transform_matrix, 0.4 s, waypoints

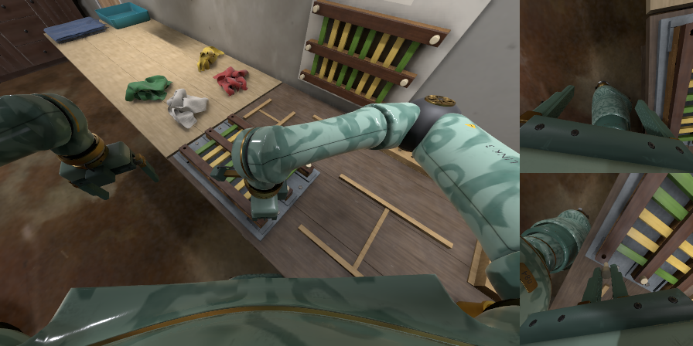R 310 -15 116, 1 -1 -100, 100 0 1, 16. L 376 324 128, 0 0 -100, 39 -92 0, 110. Base. Camera 152 -2 519, 54 -2 -84, -3 -100 0
right matrix: 0.001 1.000 0.014 0.310 1.000 -0.001 -0.006 -0.015 -0.006 0.014 -1.000 0.116; gripper: 0.016
left matrix: 0.920 0.392 0.002 0.376 0.392 -0.920 0.003 0.324 0.002 -0.002 -1.000 0.128; gripper: 0.110
base: 0.000 0.000 0.000

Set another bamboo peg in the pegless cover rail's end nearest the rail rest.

right matrix: 0.004 1.000 0.006 0.307 1.000 -0.004 0.003 -0.007 0.003 0.006 -1.000 0.105; gripper: 0.000
left matrix: 0.924 0.382 -0.003 0.376 0.382 -0.924 0.004 0.323 -0.002 -0.005 -1.000 0.127
